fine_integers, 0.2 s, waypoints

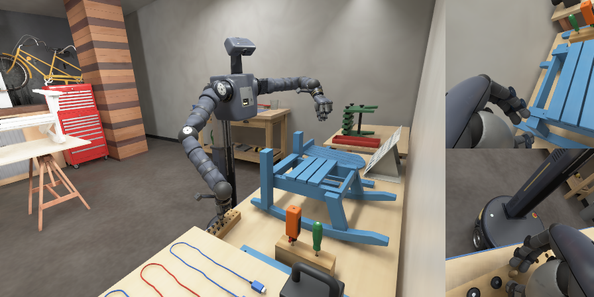R 301 -497 59, 0 0 -100, -72 69 1, 17, tips 15 31 124, 23 62 126, 6 63 125, -10 40 66, -21 39 59. L 516 137 421, 13 -12 -98, -71 68 -18, 16, tips 15 -31 124, 24 -62 125, 6 -62 125, -10 -40 66, -21 -39 60. Base. Camera 915 -1109 664, -65 70 -30, 75 66 -7
30145,-49695,5865,12289,-28898,-87,1684,1477,3068,12411,2346,6230,12550,634,6275,12503,-967,4020,6583,-2104,3905,5921,51642,13739,42087,-12034,28107,-2499,1616,1542,-3099,12401,2382,-6224,12529,599,-6205,12528,-965,-4014,6638,-2139,-3901,5966,0,0,0

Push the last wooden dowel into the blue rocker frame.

30129,-49723,5713,12126,-28981,-77,1215,1477,3468,12411,2346,5730,12550,634,5875,12503,-970,4021,6594,-2123,3902,5939,51658,13751,42101,-12034,28109,-2500,1633,1535,-3049,12422,2387,-6241,12534,598,-6222,12536,-966,-4016,6662,-2115,-3903,6000,0,0,4
